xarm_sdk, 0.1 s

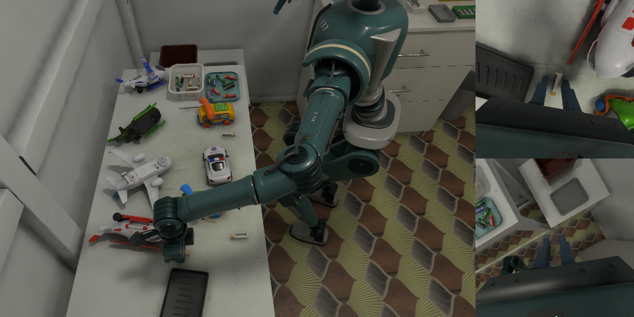R 370 -307 927, 43 8 -90, 17 -99 -1, 18. L 282 707 764, 0 1 -100, 44 -90 -1, 27. Base. Camera 7 968 1614, 24 -57 -79, -92 -39 0
right.set_servo_cartesian([370.3, -307.4, 927.0, -179.4, -25.7, 9.6])
right.set_gripper_position(142)
left.set_servo_cartesian([281.8, 706.7, 764.0, -179.6, -0.2, 26.1])
left.set_gripper_position(210)
base.move(0.0, 0.0, 0.0)

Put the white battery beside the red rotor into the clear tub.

right.set_servo_cartesian([370.3, -307.5, 926.9, -179.4, -25.7, 9.6])
right.set_gripper_position(146)
left.set_servo_cartesian([281.9, 706.5, 763.7, -179.6, -0.3, 26.1])
